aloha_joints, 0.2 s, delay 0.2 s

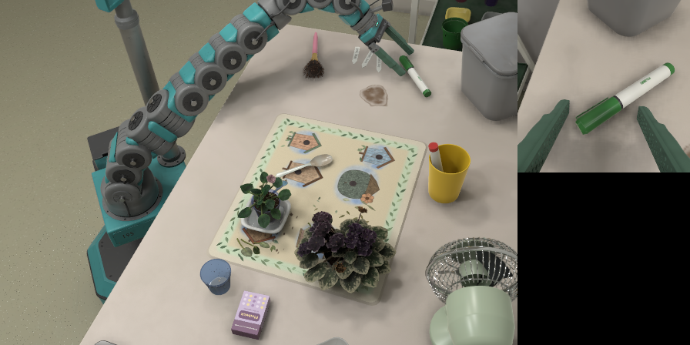R joints -73 18 -11 3 -20 27 -134, 191 807 775, 50 53 -69, 72 -69 0, 78. Torso joints 204. Camera 1307 101 1894, -63 15 -76, 35 93 -11
[-1.265, 0.313, -0.198, 0.048, -0.357, 0.466, -2.332, 0.98, 0.204]

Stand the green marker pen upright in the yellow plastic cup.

[-1.264, 0.311, -0.191, 0.057, -0.333, 0.457, -2.351, 0.98, 0.204]
